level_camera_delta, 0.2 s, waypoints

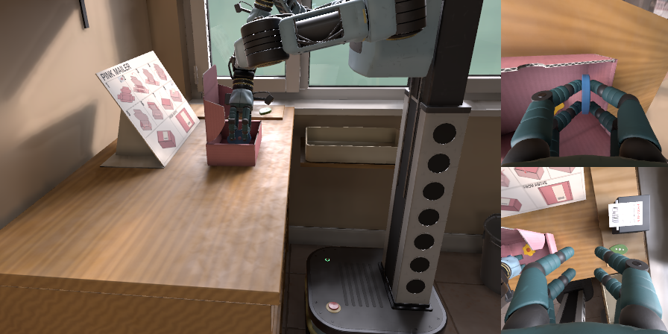R -3 172 1318, -30 95 10, 31 0 95, 28, tips 19 -22 131, 19 22 131, -19 22 131, -19 -22 131. L -43 373 1033, -10 87 -48, -7 -49 -87, 4, tips 19 12 130, 19 -9 130, -19 -9 130, -19 11 130. Base. Camera 1181, -1 41 91, 100 3 0

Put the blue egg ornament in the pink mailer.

R500500499500500500501t500500500i500500500m500500500r500500500 L499529494491500502496t500488494i500519490m500520490r500478489 B500500500
